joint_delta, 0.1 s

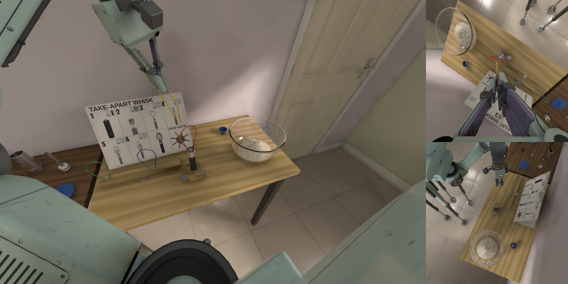R joints -48 117 45 91 54 115 89, 601 -80 413, 9 -20 -98, -39 89 -22, 2. Torso joints 609. Base. Camera 229 -37 543, 65 -33 -69, -45 -89 0

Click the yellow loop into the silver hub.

R496498475516470497530498 T501 B500500500
